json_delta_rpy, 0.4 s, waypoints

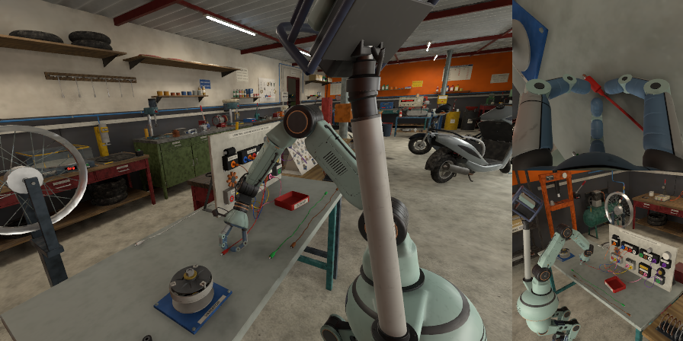R 430 199 808, -6 60 -80, 9 -79 -60, 22, tips 0 -19 133, 16 9 133, -17 8 132. Base. Camera -164 689 1333, 63 -72 -28, -76 -65 -5

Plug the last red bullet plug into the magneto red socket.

{"arm": {"position": {"x": -0.1, "y": -0.2, "z": -2.3}, "grip": 0.08, "thumb": {"thumb_x": 0.0, "thumb_y": 6.0, "thumb_z": 0.0}, "index": {"index_x": -4.0, "index_y": -2.0, "index_z": 0.0}, "middle": {"middle_x": 4.0, "middle_y": -1.0, "middle_z": 0.0}}}
